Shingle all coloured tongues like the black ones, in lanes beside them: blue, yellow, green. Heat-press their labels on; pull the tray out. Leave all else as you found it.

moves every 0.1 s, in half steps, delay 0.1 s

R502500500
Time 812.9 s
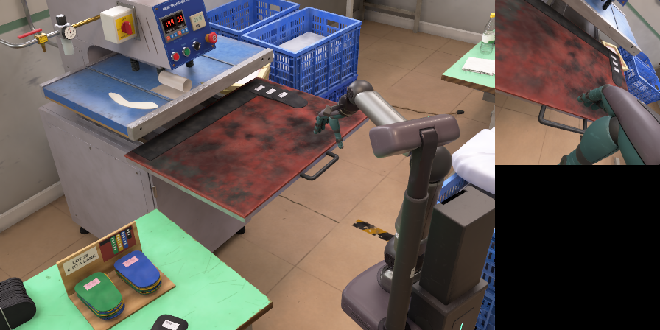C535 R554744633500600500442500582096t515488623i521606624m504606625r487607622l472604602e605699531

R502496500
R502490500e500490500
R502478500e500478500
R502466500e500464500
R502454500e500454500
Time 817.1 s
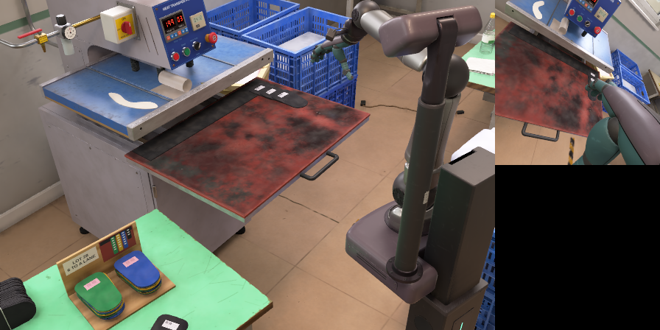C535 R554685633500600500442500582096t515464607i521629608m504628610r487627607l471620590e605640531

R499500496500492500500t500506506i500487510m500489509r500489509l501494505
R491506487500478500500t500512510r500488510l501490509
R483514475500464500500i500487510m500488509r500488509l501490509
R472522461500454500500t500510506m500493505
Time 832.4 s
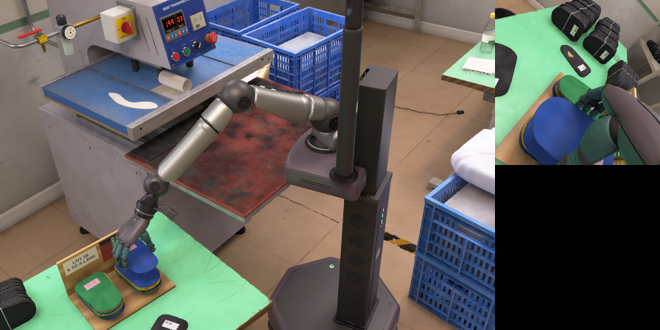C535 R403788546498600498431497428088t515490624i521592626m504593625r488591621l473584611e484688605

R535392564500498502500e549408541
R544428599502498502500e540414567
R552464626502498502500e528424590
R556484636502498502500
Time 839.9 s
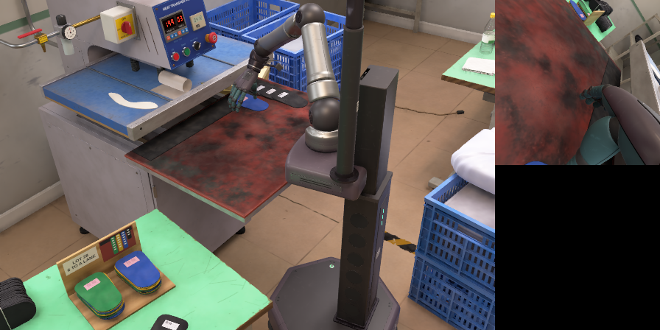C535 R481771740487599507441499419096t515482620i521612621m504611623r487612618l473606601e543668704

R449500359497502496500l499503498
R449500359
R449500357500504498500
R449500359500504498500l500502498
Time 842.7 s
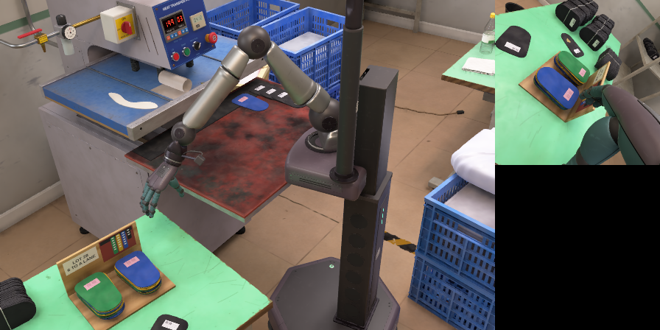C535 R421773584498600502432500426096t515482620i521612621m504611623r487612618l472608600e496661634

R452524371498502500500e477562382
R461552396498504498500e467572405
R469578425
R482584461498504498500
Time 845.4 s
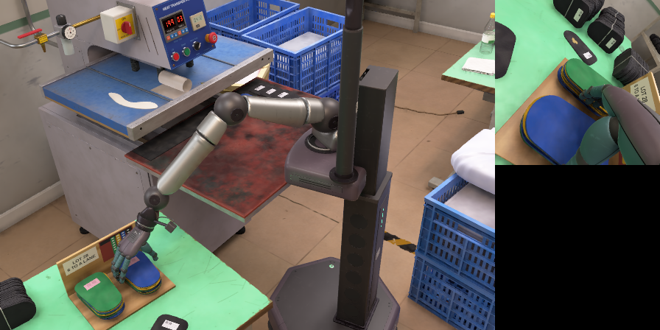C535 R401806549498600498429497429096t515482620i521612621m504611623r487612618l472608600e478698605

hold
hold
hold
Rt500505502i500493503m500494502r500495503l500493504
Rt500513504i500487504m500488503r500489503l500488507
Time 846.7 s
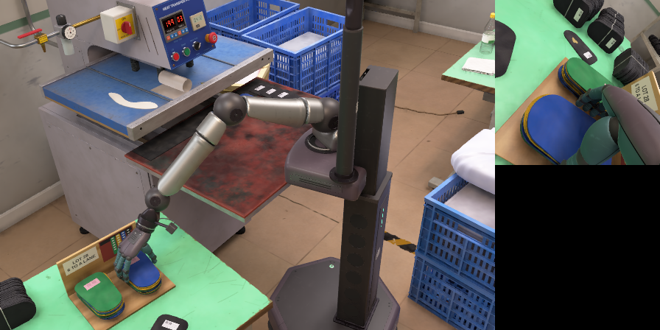C535 R401807549497600498429497429093t516488622i521595626m504597625r488592622l472592608e478699606

Ri500497500
R502490500t500507502i500494500m500495500r500495500l500496501
R504478499i500495500
R504454499
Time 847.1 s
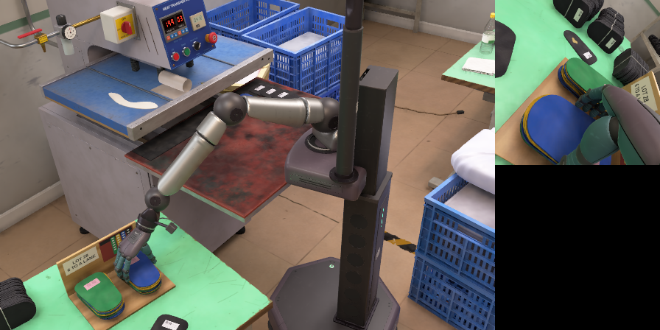C535 R401806549497600498429497429089t516489623i521592626m504593625r488589622l472589609e478699606

R507428496t500506502
R507396495
R511372494t500506502m500499500
R515358503e555414491
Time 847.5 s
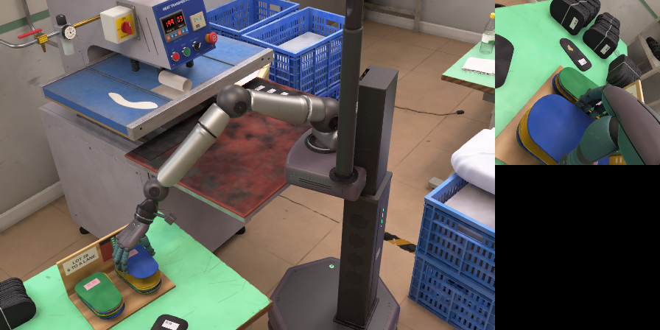C535 R401795548497600498429496429088t515489623i521592626m504593625r488587622l472588609e481692606

R522360518
R537388552502498500500
R548420588
R558456617502496500500
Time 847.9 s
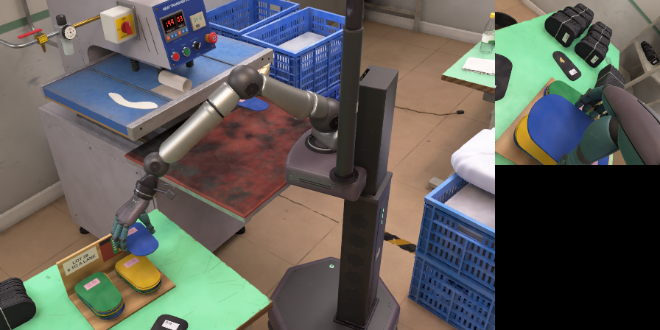C535 R405774552497600498430496429088t515489623i521592626m504593625r488587622l472588609e490677606

R563478630
R565492634500496500500
R566496636502496502500
R566498636
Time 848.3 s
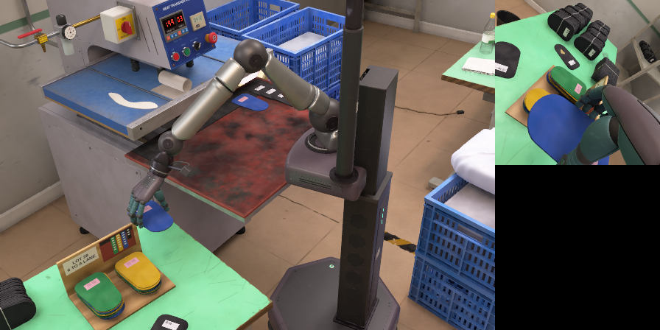C535 R414770572497600498431497428088t515489623i521592626m504593625r488587622l472588609e494665623

R566498636502496500500e532464610
R566500636502496500500e536470609
R566500636502496500500e542474606
R566498636502496500500e545478603
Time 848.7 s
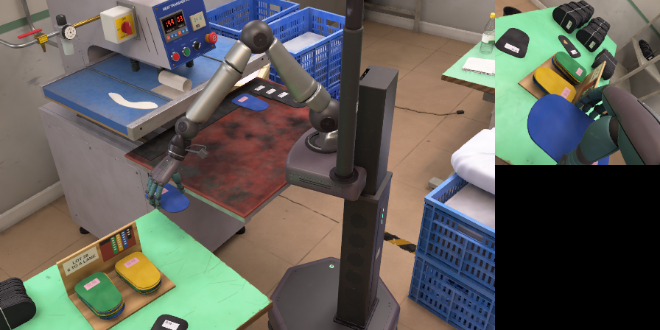C535 R425770594496600499432497426088t515489623i521592626m504593625r488587622l472588609e499658642

R566498636500496500500e552480598
R566498636500496500500
R566500636500496500500
R564500636502496500500
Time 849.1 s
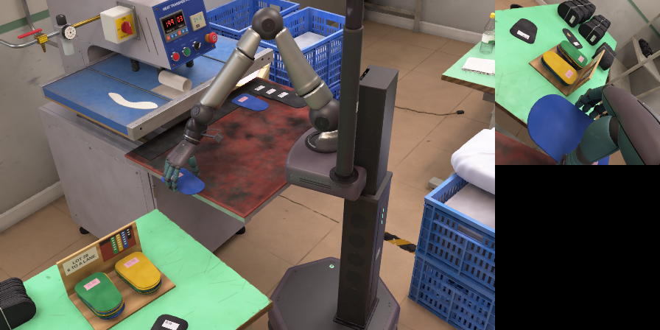C535 R435770616496600499434497425088t515489623i521592626m504593625r488587622l472588609e507655659

R564498636502496500500
R564498636502496500500
R566498636
R566500636502496500500
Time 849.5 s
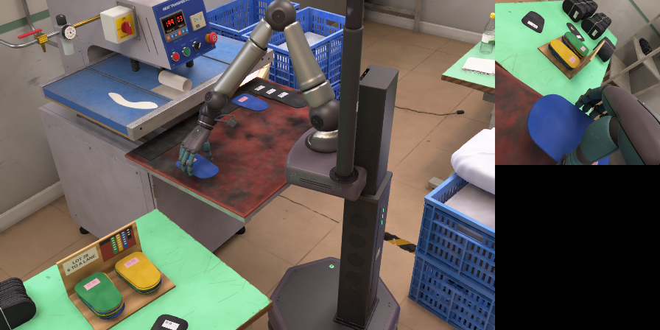C535 R445770638496600500436497424088t515489623i521592626m504593625r488587622l472588609e518653670

R566500636e554492534
R566500636502496502500e548496527
R566500636
R564500636502496502500
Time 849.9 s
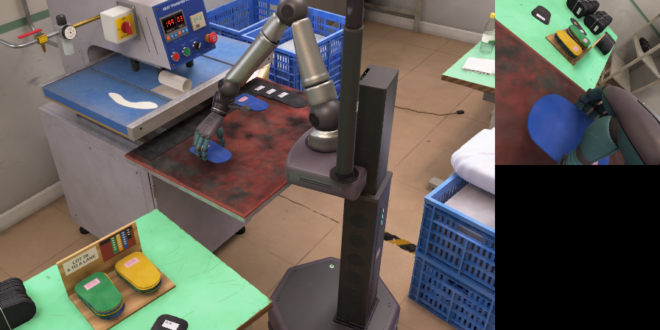C535 R455770659495600501437498422088t515489623i521592626m504593625r488587622l472588609e527651677

R564498636
R564498636502496500500
R566498636
R566500636502496500500
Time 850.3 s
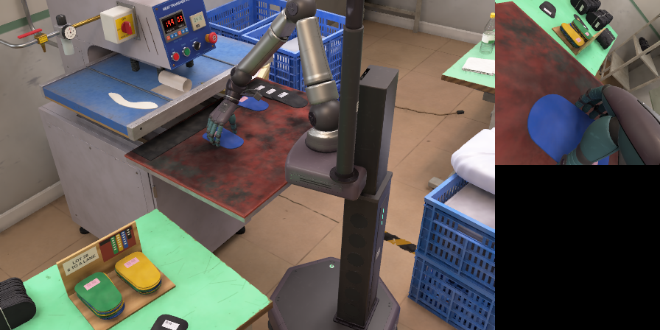C535 R465770681494600502439498421088t515489623i521592626m504593625r488587622l472588609e534652681

R565500634
R563500634502496500500
R563500634
R564500636502496500500
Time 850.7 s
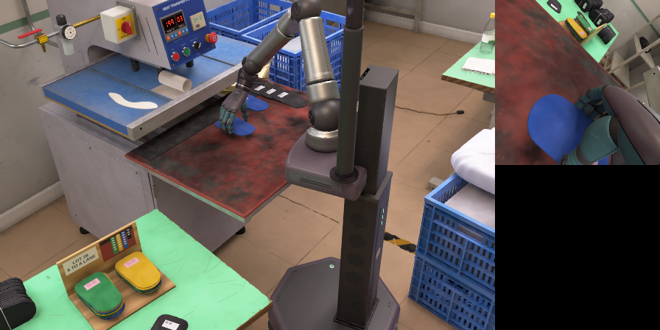C535 R475770703494600502440498420088t515489623i521592626m504593625r488587622l472588609e539655688

R565500634e516534548
R565500634502496500500e514538548
R565498634e512542551
R563498634502496502500e515548554
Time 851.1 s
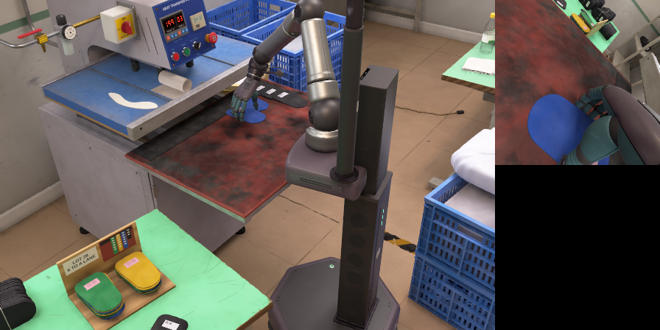C535 R486770725494600503442498419088t515489623i521592626m504593625r488587622l472588609e542660695

R563500634e514554558
R561512633
R556528626
R538548597
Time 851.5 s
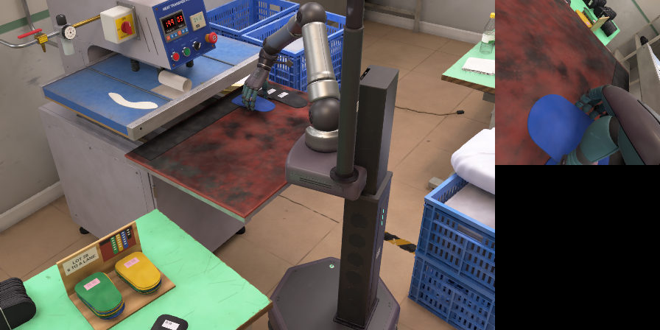C535 R496771747493600503443498418088t515489623i521592626m504593625r488587622l472588609e545668705

R521560565
R507554533
R501538514
R498520502
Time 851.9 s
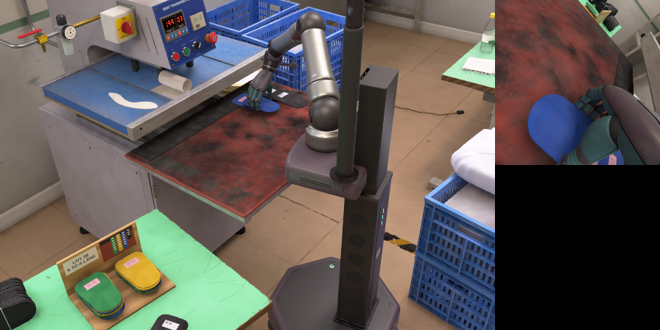C535 R499780758493600503443498418088t515489623i521592626m504593625r488587622l472588609e545680713

R500508498
hold
hold
hold
hold
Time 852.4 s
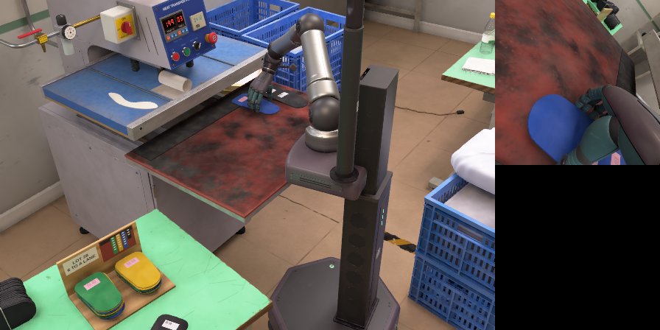C535 R499782758493600503443499418088t515489623i521592626m504593625r488587622l472588609e545682715

hold
R499498494
hold
hold
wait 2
